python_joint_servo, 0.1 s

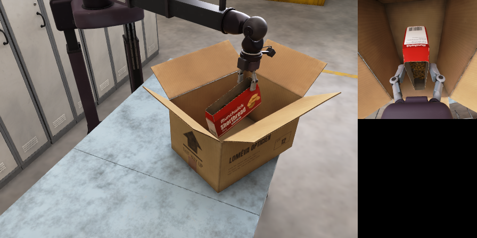R joints -25 205 230 -3 -90 100, 881 383 1128, 2 -5 -100, 96 27 1, 48. Torso joints 823. Camera 1661 -111 1687, -75 24 -61, 33 94 -3
arm.servo_j([-0.444, 0.205, 0.230, -0.057, -1.571, 1.738])
arm.gripper.move(0.048)
torso.move(0.823)

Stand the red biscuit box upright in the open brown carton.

arm.gripper.move(0.039)
torso.move(0.795)
